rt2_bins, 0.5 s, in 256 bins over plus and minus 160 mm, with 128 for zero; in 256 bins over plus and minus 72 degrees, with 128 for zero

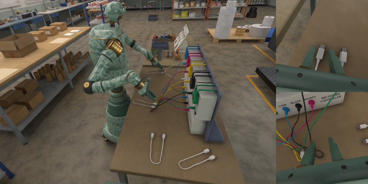R 284 -495 1022, 64 -17 -75, -26 -97 1, 32. L 489 171 895, 67 -5 -74, -10 -99 -2, 32. Base. Camera 134 -1315 1674, 5 81 -58, 99 -9 -5

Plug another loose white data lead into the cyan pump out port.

0 128 128 128 128 128 128 181 128 129 114 128 128 120 181 128 128 128
